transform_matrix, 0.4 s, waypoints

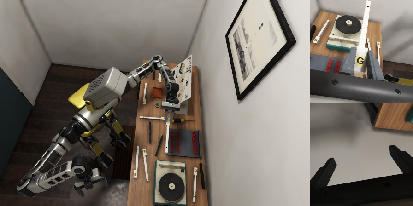R 357 -343 315, 40 -15 -91, 53 85 9, 110. L 438 194 331, 43 -71 -56, -85 -52 0, 22. Base. Camera 581 -342 1404, -23 47 -85, 80 59 11
right matrix: -0.752 0.527 0.396 0.357 0.512 0.845 -0.154 -0.343 -0.416 0.087 -0.905 0.315; gripper: 0.110
left matrix: 0.285 -0.855 0.434 0.438 -0.477 -0.519 -0.710 0.194 0.832 -0.005 -0.555 0.331; gripper: 0.022
base: 0.000 0.000 0.000

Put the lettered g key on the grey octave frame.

right matrix: -0.752 0.528 0.396 0.357 0.512 0.845 -0.154 -0.343 -0.416 0.087 -0.905 0.315
left matrix: 0.475 -0.525 0.706 0.474 -0.296 -0.851 -0.434 0.200 0.829 -0.003 -0.560 0.257; gripper: 0.000
